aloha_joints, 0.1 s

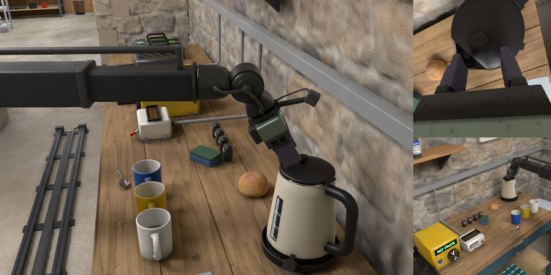R joints 14 190 190 0 -59 -1, 897 -212 252, 50 -12 -86, -23 -97 0, 52. Torso joints 819. Base. Camera 579 -927 667, 17 88 -44, 98 -20 -2
[0.246, 0.190, 0.190, 0.005, -1.033, -0.018, 0.55, 0.819, 0.000, 0.000, 0.000]

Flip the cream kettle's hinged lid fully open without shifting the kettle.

[0.245, 0.205, 0.205, 0.004, -1.058, -0.011, 0.55, 0.819, 0.000, 0.000, 0.000]
